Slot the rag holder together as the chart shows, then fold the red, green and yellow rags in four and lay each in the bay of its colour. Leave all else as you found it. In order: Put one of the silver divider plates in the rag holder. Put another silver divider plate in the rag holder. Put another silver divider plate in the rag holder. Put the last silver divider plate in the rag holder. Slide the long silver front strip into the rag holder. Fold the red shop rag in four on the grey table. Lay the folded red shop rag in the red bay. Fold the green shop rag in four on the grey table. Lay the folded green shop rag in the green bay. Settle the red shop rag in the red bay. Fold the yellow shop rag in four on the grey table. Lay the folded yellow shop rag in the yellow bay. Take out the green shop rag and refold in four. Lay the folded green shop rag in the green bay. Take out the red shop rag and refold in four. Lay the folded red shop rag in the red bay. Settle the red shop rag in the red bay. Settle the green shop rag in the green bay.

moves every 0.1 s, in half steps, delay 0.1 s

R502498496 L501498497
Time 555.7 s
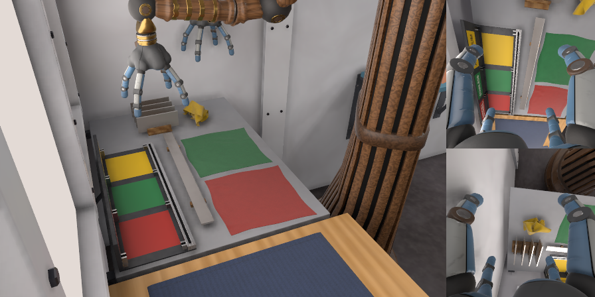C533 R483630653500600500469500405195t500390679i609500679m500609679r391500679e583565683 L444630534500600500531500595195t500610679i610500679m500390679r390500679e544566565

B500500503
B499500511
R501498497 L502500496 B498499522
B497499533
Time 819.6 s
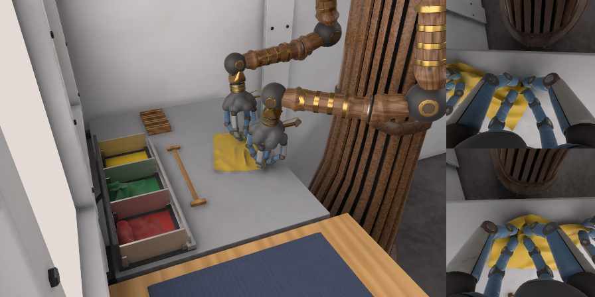C533 R519691575510598482458488410036t500472678i527500678m500528678r472500678e605608631 L536691531495598521591513461033t500525678i529500679m500472679r473500678e636611479

Rt500491500i504500501m500503501 L500498500i502500499r495500501
hold
R501496502t500504499i494500497m500494497r504500498 L502494499
R499486503t500511497i486500494m500487494r512500495 L503488498r498500501
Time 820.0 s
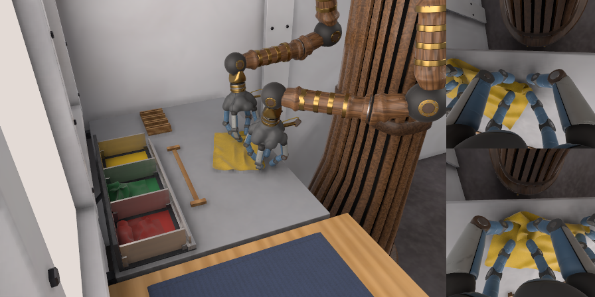C533 R519691575510598482458488410045t500465678i530500678m500530678r470500678e605608631 L535690530495598521591513461042t500531679i531500678m500469678r469500678e636611479

R499466506t500517494i479500490m500480490r520500491 L502468496r499500501
R496444508497502499500r516500492 L498442494502502499500t500501500i502500500m500499500r499500500
R484438509492508498500t500504498i494500496m500494496r506500496 L477436494507508500500t500507501i507500501m500493501r494500500
R468444507484514499500t500491503i512500504m500511504r489500504 L444448497515514504500t500510500i510500500m500491500r491500499
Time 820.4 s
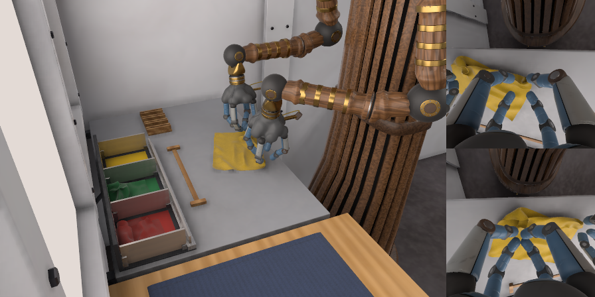C533 R517681576510597479456485412012t500481672i512500670m500513670r487500669e606608631 L534680529495597524590515459046t500533679i533500678m500467679r467500679e636611479

R459460504479518497500t500481506i525500508m500524508r476500508 L421466498521518505500i508500500m500492500r492500500
R453478503476520497500t500481506i526500509m500526509r475500509 L412482502523522506500
R452490501473522496500i518500505m500518505r482500505 L409490504524522507500
R454492500474522498500t500495501 L410492503524522507500
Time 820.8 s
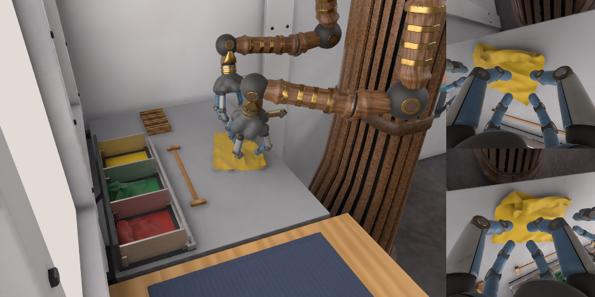C533 R507675576508592461443472423057t500461679i537500678m500538678r463500678e603609626 L515675530496591541582527449062t500541679i540500679m500460679r459500679e621613490

R458500502477520499500 L423500501521520505500
R465514502480518499500 L441514502516514506500
R477522501486512500500 L464524500511508505500
R492522498 L486526500
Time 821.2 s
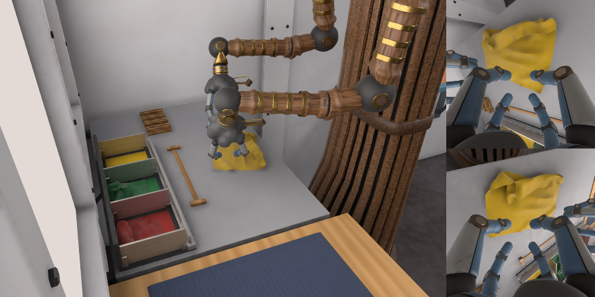C533 R498677576503585447433463436061t500460679i540500679m500540679r459500679e600611623 L501678531498585553574537444062t500541679i541500679m500459679r459500679e606613498

R502516499498502501500 L500518500
hold
R504500499 L504500499498500501500
hold
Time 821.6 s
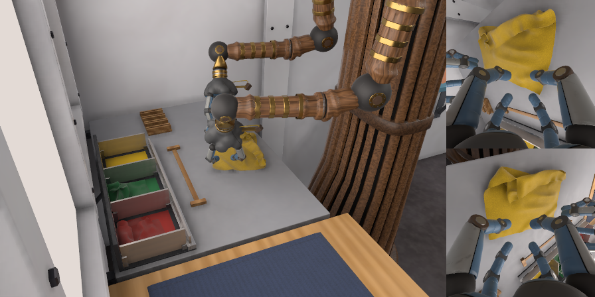C533 R498679575502585447433462437061t500460679i540500679m500540679r459500679e600611623 L501680531498585553574537444062t500541679i541500679m500459679r459500679e606613499

Rt500499500i501500500m500501500 Lt500501500i501500500m500499500r499500500
R502502503500502500500t500498500i502500500m500502500r498500500 L499502503500502500500t500502500i502500500m500498500r498500500
R507508510500504500500 L499508506500504500500
R510522515501506502500 L498520508500506500500
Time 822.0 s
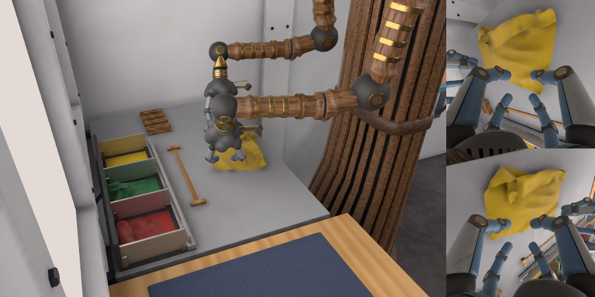C533 R499680576502585447432462438064t500458679i542500679m500542679r458500679e601610623 L500681532499585553573537442065t500542679i542500679m500458679r458500679e605612499

R510536515501506502500i501500500 L500532510500506500500
R507540510500504500500 L502536506
R505532504 L503530501
R503520501t500505500i495500500m500496500r505500500 L502518499t500496500i496500500m500505500r505500500
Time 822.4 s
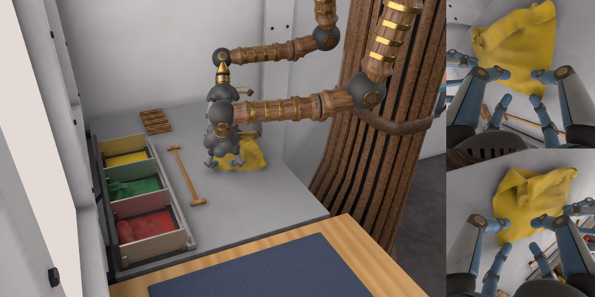C533 R500688579500585447430462440065t500458679i543500679m500542679r457500679e602610624 L500688533501585553571537440066t500543679i542500679m500458679r458500679e602612501

R503508501 L502506496
R501506502t500503501m500496500 Lt500497501i496500500
R499504503t500503501i495500500m500495500r504499500 L502504496t500497501i496500500m500505500r504501500
R499504503t500502501i495500500r504499500 L501504494t500497501i496500500m500505500r504501500
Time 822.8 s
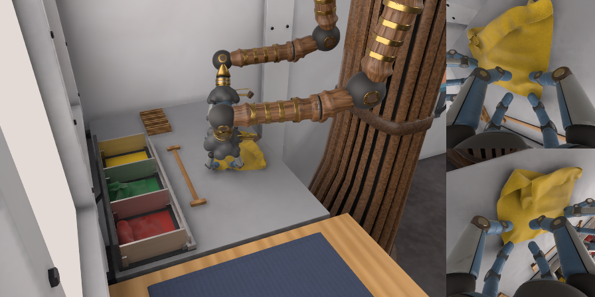C533 R500689579500585447430462440052t500466678i537500679m500538679r464501678e602610624 L500689533501585553571536440054t500536678i538500679m500463679r464499678e602612501

R501504504t500503501i495500500m500495500r503499501 L501504494t500497500i496500500m500505500r504501500
R501504504t500502501i495500500m500495500r503499501 L501504494t500497501i495500500m500505500r504501501
R502504503t500502501i495500500m500495500r503499501 L503504493t500497501m500505500r503501501
R502504503t500502501i495500500m500495500r503499501 L503504493t500498501i495500500m500505500r503501501
